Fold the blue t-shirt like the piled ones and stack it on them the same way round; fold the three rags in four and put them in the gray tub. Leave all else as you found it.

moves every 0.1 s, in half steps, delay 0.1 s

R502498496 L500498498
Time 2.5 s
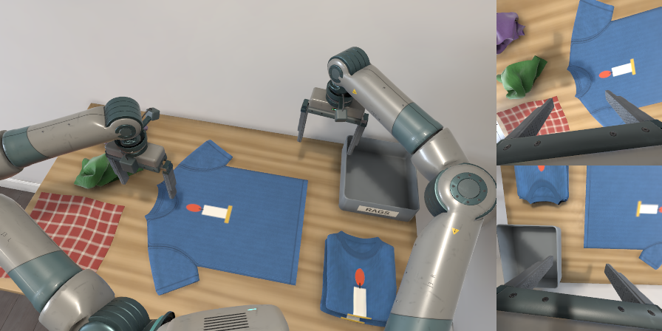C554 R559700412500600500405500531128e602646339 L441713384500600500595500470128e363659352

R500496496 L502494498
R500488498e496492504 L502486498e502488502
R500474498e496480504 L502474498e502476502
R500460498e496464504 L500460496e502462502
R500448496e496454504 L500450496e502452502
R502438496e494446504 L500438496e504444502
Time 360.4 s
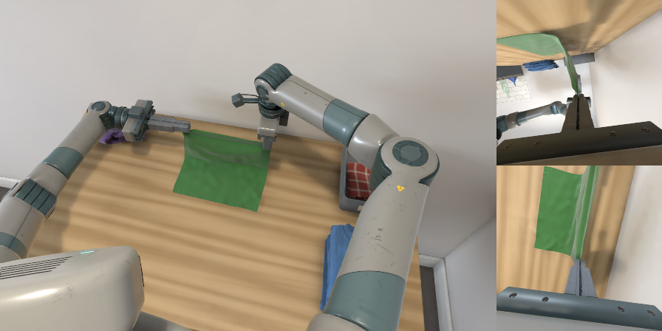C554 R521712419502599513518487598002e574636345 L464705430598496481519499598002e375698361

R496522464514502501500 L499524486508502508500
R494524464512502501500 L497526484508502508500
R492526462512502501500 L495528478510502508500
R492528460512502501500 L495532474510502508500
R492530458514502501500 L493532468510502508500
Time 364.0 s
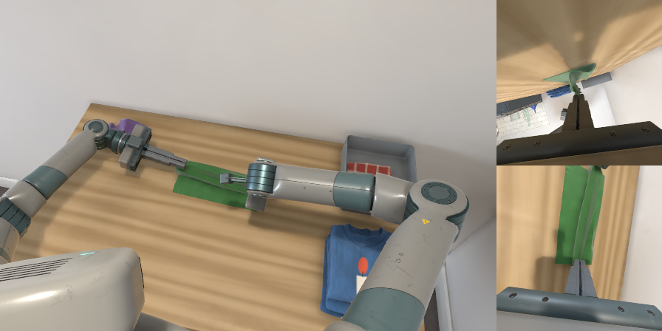C554 R514730395500589546523455586002e591652333 L461725411595521477527485595002e361702350

R494536466510502498500 L495532474504502506500
R492542460510502498500 L493536468504502506500
R493532468 L495528474
R497518480504502500500
hold
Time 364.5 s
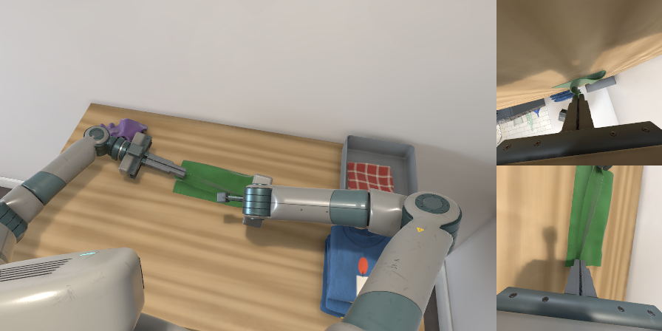C554 R513737389502585552524449583002e591660331 L461731407594525476528484594002e359703347

hold
hold
R500500492 L498500492502500500500
R499502486 L497500486504502500500
R499502482502500498500 L495500480
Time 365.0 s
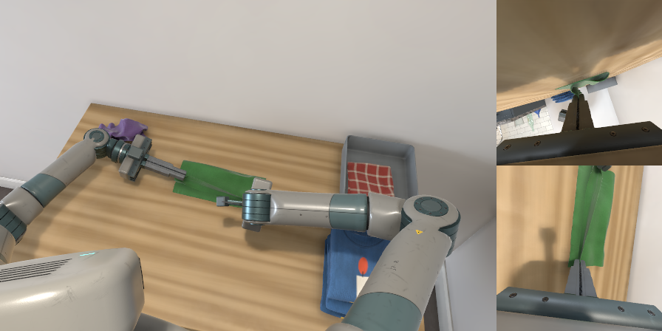C554 R513738388502585553524448582002e591661330 L460732406594526476529483594002e359703347

R499502482 L495500480504502500500
R499500486 L495500480504500500500
R499498488502500500510 L495500482504500500506
R500498490500500500506 L495496486
R500496492498500500500 L495496488502502500511
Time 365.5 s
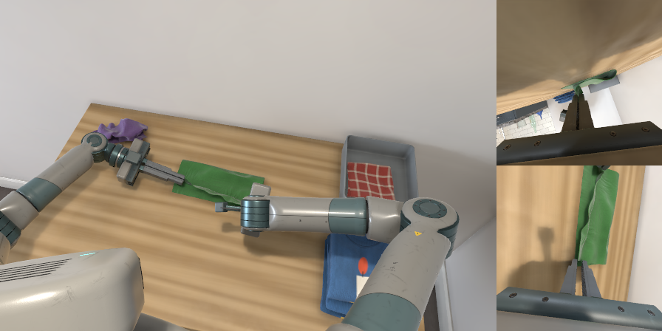C554 R512739385502584554524447582012e591662330 L459733402594526476529481594006e356704344

R500496494494500500504 L499494488
R498494496494500500512 L499492488502500502507
R498494496494500500500 L497488488
R498490496494500500500 L495486488500500504500e484486501
R500488492488502499500 L491480488498500506500
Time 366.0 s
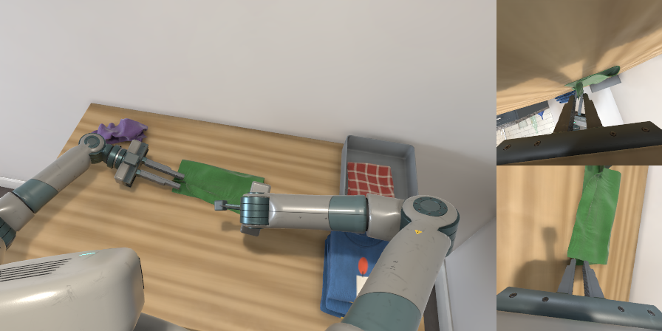C554 R512738384502586551524450583018e591661330 L459731400593527476530480593020e354703343

R499482488484502499500e493468516 L487474487496500510504
R497474484480502501500 L483466487493500512500
R495466484478500501504 L478460491493500516500
R497456488478506501500 L476456499495500520500
R498450494480510501500 L474454507497500526504
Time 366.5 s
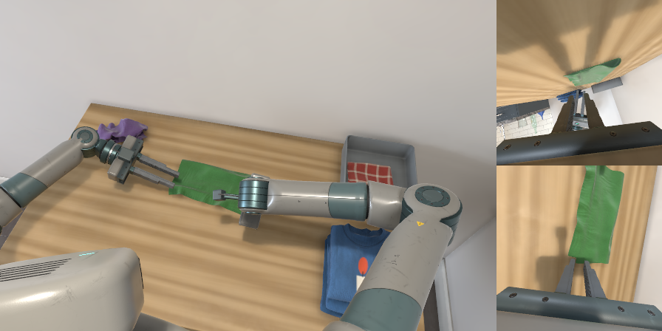C554 R511733382503592540525461589022e590655333 L455726398591534475531486594024e348698343

R498446498480516503500 L471456515499500530500
R498448502482518503505 L469458523499502532500
R496454506486526505500 L467466529503504532500
R492464510490532508504 L468474535507506532503
R483470513492538510500 L468480539509508532500
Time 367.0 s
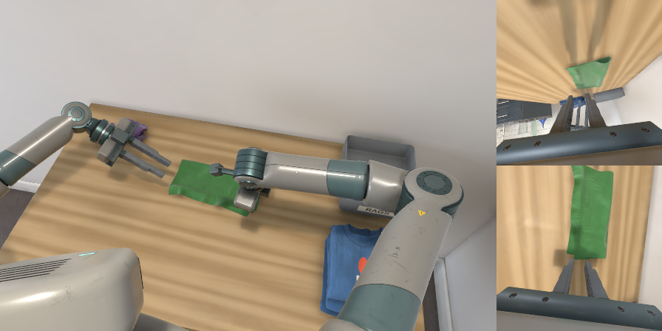C554 R510723383505596527537473589031e587647336 L449718402581552474534494594031e344686350

R477472515492540510503 L470482545511508533500
R473474519494542510500 L472484549511508533500
R469478521494542510503 L472486555511508533503
R467480523493542512500e463498524 L474488555511508533500
R465484524493540512503 L474490555511508533500
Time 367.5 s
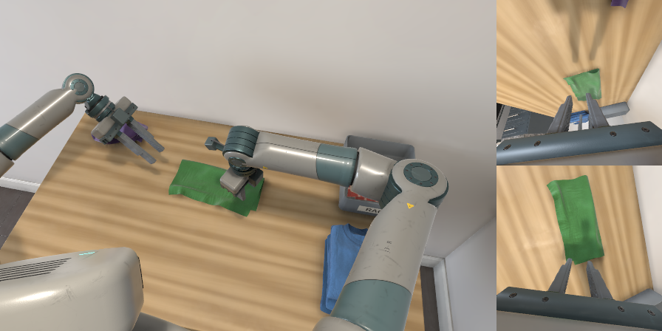C554 R505718387505598519563482575037e581646341 L442715413566571473541497591034e348677360

R465486524493540512500 L474494555513508533500
R465490524494540510503 L476496551512508535500
R469494523494542508500 L476500549514510535500
R471498523494542506504 L478502547519510533503
R473500523492542506500 L476504545521510533500
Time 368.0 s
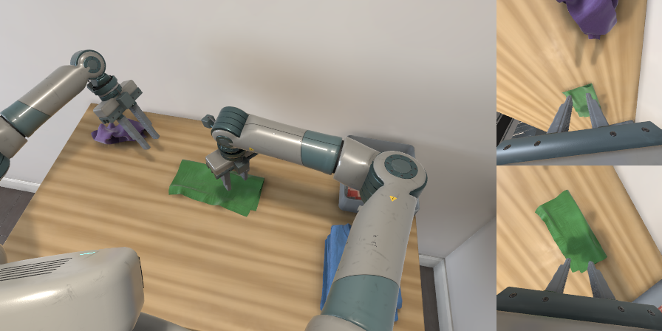C554 R498716392503599513584490554047e573647345 L436714424545586476547500588034e357669369

R471502523492540506503 L476504543523512533500
R471502525492540506500 L478504543523512533500
R471506525492540506503 L478506543523512533500
R471508525494540504500 L480508541523512533500
R471510525494540504503 L480510539523512533503
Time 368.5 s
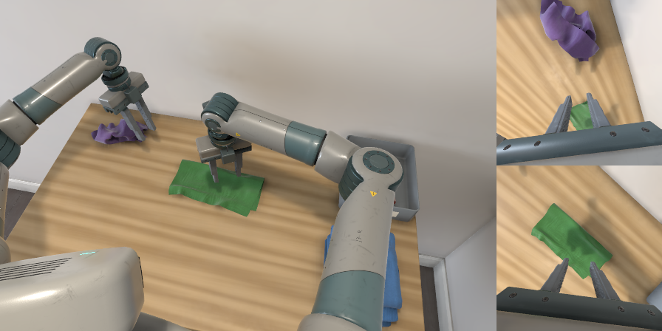C554 R491717397502600505596497527053e564649349 L431716433522597487554499584037e364663375

R471510525494540504500 L482512539523512533500
R473512525494538506500 L484514535521510531500
R481510517496528504500 L489508526515508523500
hold
hold
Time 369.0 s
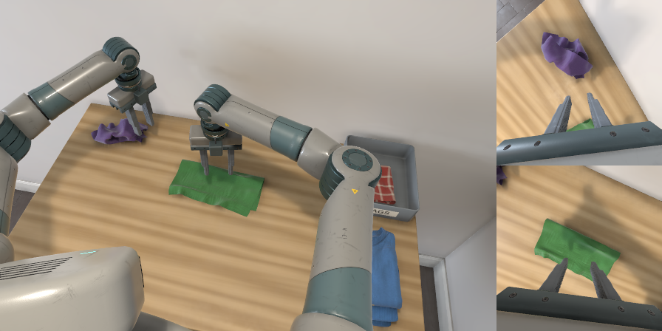C554 R486720402500600500600500502056e555651352 L428719441501600499561501580040e370660378

R500498498 L500496498502500500500
hold
hold
R498522498500500500500
R496546498
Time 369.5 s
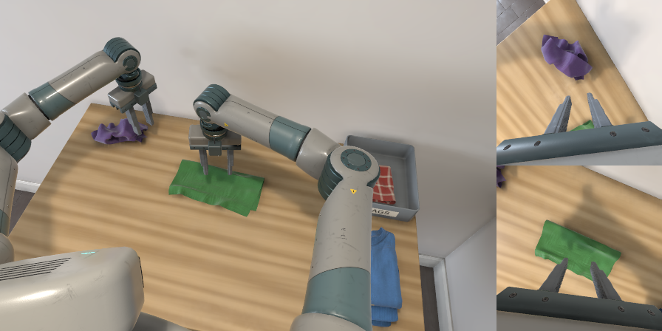C554 R485720403500600500600500501056e554652352 L427719441500600500561500579040e370660378

R494564496500502500500
R494564498
R494558496
R496550498500502500500
R500542496
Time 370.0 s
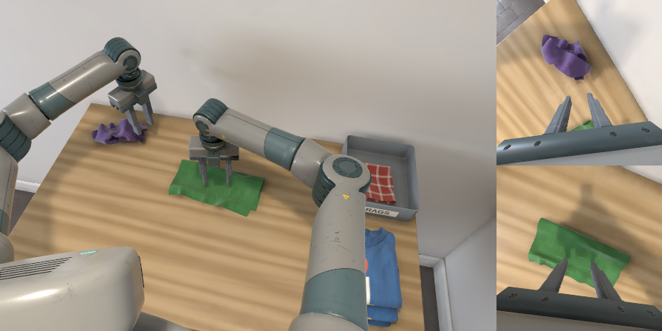C554 R484733403500600500600500500056e552658351 L427719441500600500561500579040e370660378

R500536498
R502530498
R502528498
R502522498
R500514498
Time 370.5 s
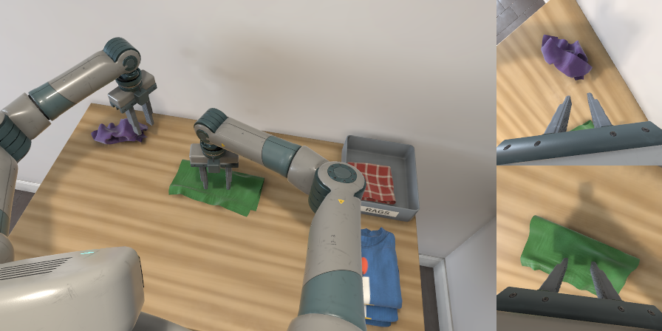C554 R484740403500600499600500499056e551662351 L427719441500600500561500579040e370660378

R500506496
R500504496
R500504496500500500490
hold
hold
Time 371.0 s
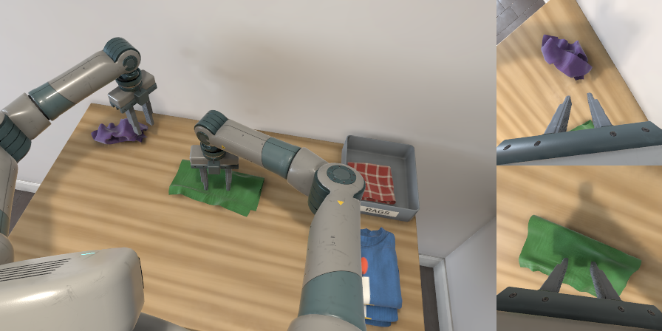C554 R484741403500600500600500499046e551663350 L427719441500600500561500579040e370660378

hold
R502504496500500500490 L502498498
Le506494504
hold
hold
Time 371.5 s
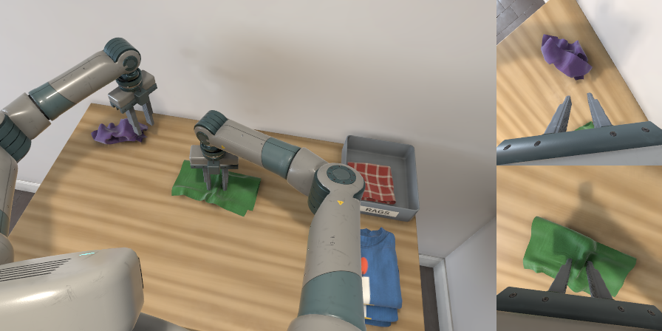C554 R484741403500600500600500499036e551663350 L427719441500600500561500579040e370660378

R502504496500500500490
R502504496500500500490
hold
hold
R502504496500500500491
hold
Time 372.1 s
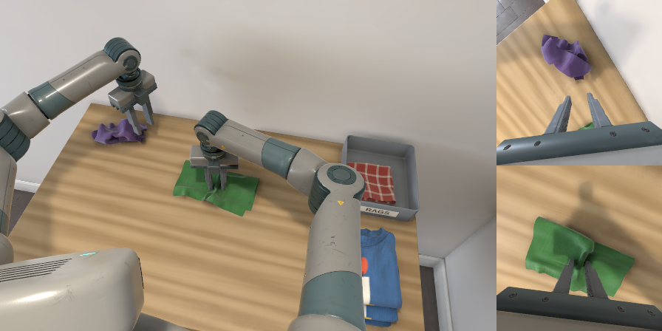C554 R484741403500600500600500499018e551663350 L427719441500600500561500579040e370659379

hold
hold
R502504498500500500491
hold
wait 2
R502504496500500500495
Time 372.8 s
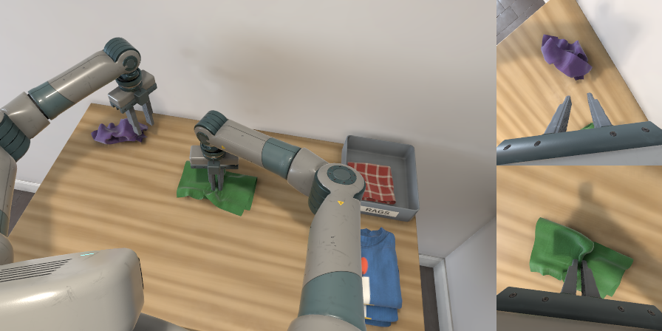C554 R484741403500600500600500499009e551663350 L427719441500600500561500579040e370659379

R502504496500500500495
hold
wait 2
R502504496500500500490
hold
hold
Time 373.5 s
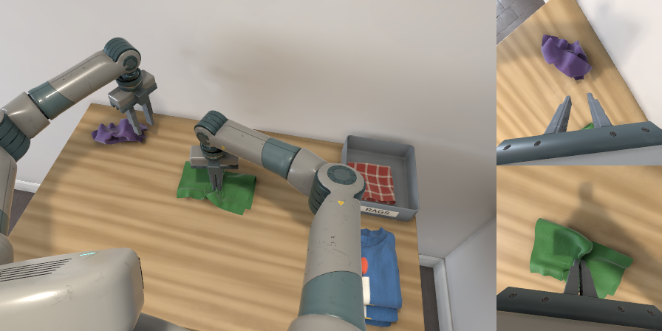C554 R484741403500600500600500499003e551663350 L427719441500600500561500579040e370659379

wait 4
R502492496
R502480496
R502466498
R502456498
R500448498
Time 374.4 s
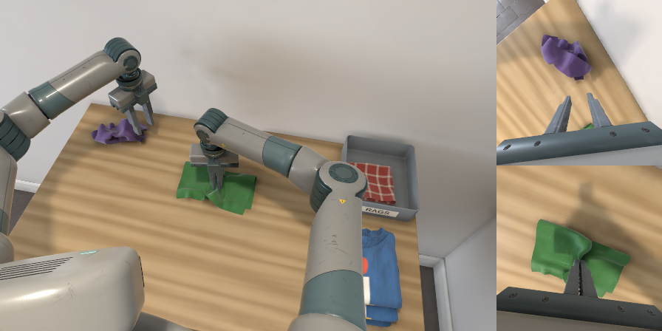C554 R484738403500600500600500499003e551662350 L427719441500600500561500579040e370659379

R500442496500502500500
R500434498
R502428498
R502426496500502500500
R502422498
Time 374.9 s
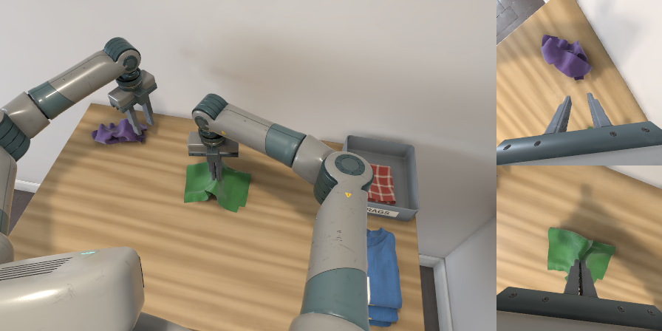C554 R484726402500600500600500498003e553656352 L427719441500600500561500579040e370659379

R500424496500502500500
R500426498500502500500
R500436496
R502442498500504500500
R510452498502504500500
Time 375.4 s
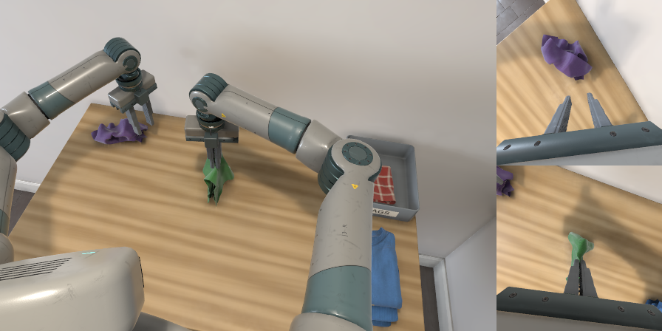C554 R484711403500600501600500497003e554647353 L427719441500600500561500579040e370659379

R522458499502506500500
R538462502504506500500
R554466502504506500500
R570468505504506498500
R580472506504506498500
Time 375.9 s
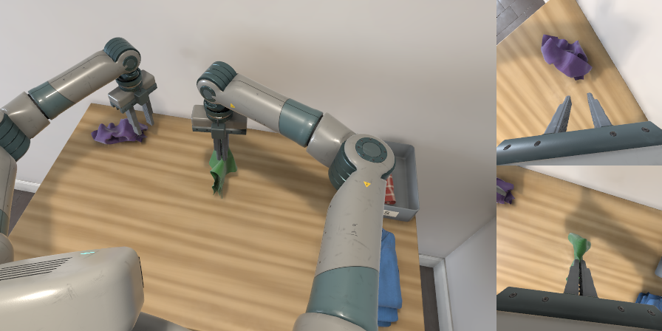C554 R490703403500600503600500493003e558642352 L427719441500600500561500579040e370659379

R584478506502506498500
R584486506502506498500
R582492506502506500500
R578494506504504500500
R578496506504504500500
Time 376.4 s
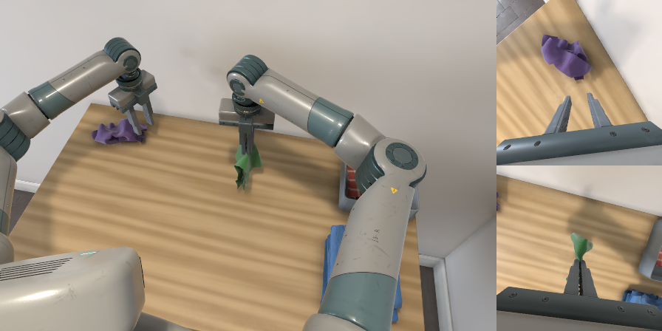C554 R507700406501600505599500489003e570640347 L427719441500600500561500579040e370659379

R578498506
R578500508502504498500
R578500508
R580500508502504500500
R580500508504502500500
